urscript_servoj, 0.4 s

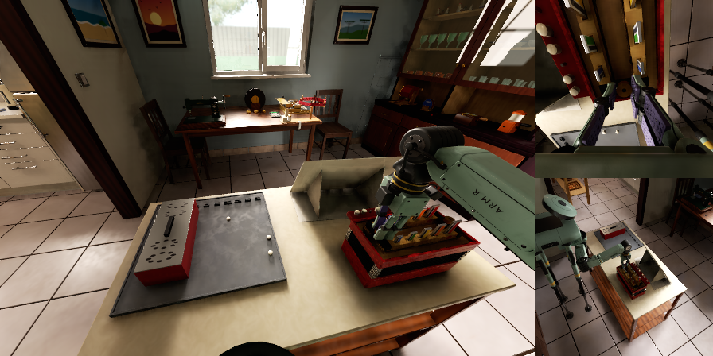R joints 107 106 -74 105 -70 100 100, 514 -358 182, 0 0 -100, -99 14 0, 23. Torso joints 616. Base. Camera 243 -11 572, 81 -11 -58, -13 -99 0
servoj([1.8600, 1.8440, -1.2975, 1.8315, -1.2297, 1.7526, 1.7518])
rq_move(205)
set_torso([0.616])
set_base([0.000, 0.000, 0.0000])

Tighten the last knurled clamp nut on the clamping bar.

servoj([1.8602, 1.8445, -1.2974, 1.8319, -1.2291, 1.7531, 1.7540])
rq_move(234)
set_base([0.000, 0.000, -0.0002])
